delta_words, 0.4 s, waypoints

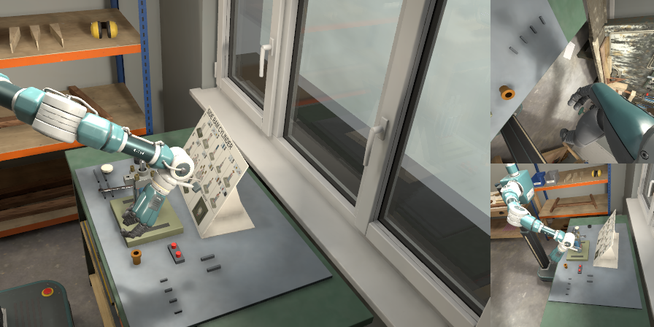R -270 910 1042, -76 61 24, 3 40 -92, 46, tips 15 16 124, 24 78 125, 6 77 125, -10 40 66, -21 39 59. Base. Camera 1920, 3 56 83, 100 -6 0

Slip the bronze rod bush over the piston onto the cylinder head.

R left 1 down 19 away 9 tipaway 12 ccw 23 tipright 2 open 1t500500500i500500500m500500500r500500500l501500499 B500500500
